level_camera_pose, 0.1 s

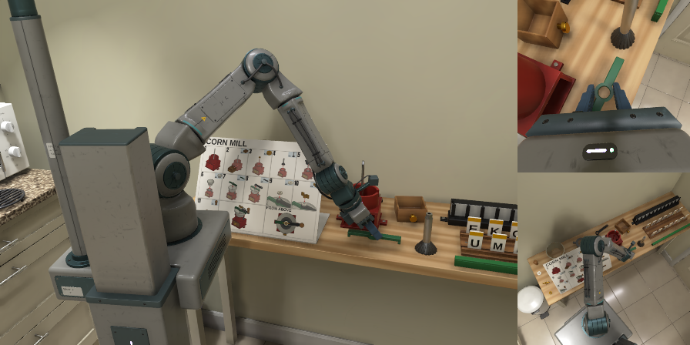R 291 680 1111, 57 82 8, 14 0 -99, 34. Base. Camera 727, -3 39 92, 100 6 0
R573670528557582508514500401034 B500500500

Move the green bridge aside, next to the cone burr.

R580667522557582503505500400024
